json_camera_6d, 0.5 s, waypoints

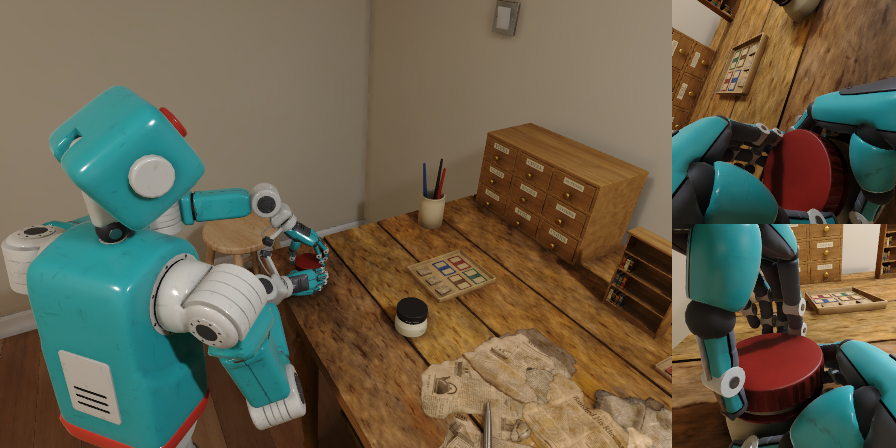R -60 104 993, 6 -7 100, 99 -11 -7, 52, tips 11 1 82, 14 63 83, 3 63 83, -8 62 80, -18 60 71. L -61 80 976, 0 84 54, -100 -3 4, 52, tips 11 -3 82, 14 -66 83, 2 -63 83, -8 -60 81, -18 -60 71. Camera 1403, -1 -84 -54
{"right": {"position": [-0.060, 0.104, 0.993], "rotation": [-0.118, -0.991, -0.059, 0.991, -0.114, -0.072], "gripper": 0.052, "thumb": [0.011, 0.001, 0.082], "index": [0.014, 0.063, 0.083], "middle": [0.003, 0.063, 0.083], "ring": [-0.008, 0.062, 0.080], "little": [-0.018, 0.060, 0.071]}, "left": {"position": [-0.061, 0.080, 0.976], "rotation": [-0.048, 0.538, -0.841, -0.999, -0.025, 0.041], "gripper": 0.052, "thumb": [0.011, -0.003, 0.082], "index": [0.014, -0.066, 0.083], "middle": [0.002, -0.063, 0.083], "ring": [-0.008, -0.060, 0.081], "little": [-0.018, -0.060, 0.071]}}

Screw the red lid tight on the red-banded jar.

{"right": {"position": [-0.060, 0.104, 0.994], "rotation": [-0.121, -0.991, -0.057, 0.991, -0.117, -0.069], "gripper": 0.038, "thumb": [0.008, 0.025, 0.079], "index": [0.014, 0.050, 0.084], "middle": [0.003, 0.057, 0.083], "ring": [-0.007, 0.058, 0.080], "little": [-0.019, 0.059, 0.071]}, "left": {"position": [-0.062, 0.081, 0.976], "rotation": [-0.109, 0.535, -0.838, -0.994, -0.059, 0.092], "gripper": 0.059, "thumb": [0.012, 0.002, 0.082], "index": [0.014, -0.067, 0.083], "middle": [0.001, -0.067, 0.083], "ring": [-0.008, -0.065, 0.081], "little": [-0.018, -0.064, 0.070]}}
